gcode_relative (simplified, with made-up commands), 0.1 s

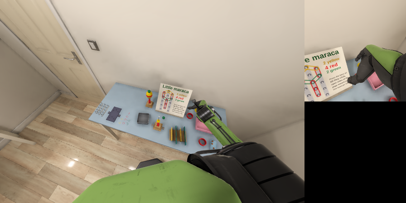R 448 -386 248, 51 19 -84, 35 -94 0, 43, tips 15 8 125, 15 87 126, 6 43 74, -10 40 66. Base. Head -12 55. Camera 120 -16 864, 56 -12 -82, -21 -98 0

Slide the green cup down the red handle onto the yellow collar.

G91 G1 X0.4 Y-1.8 Z0.4 A0.0 B-0.2 C-0.3 S43.2
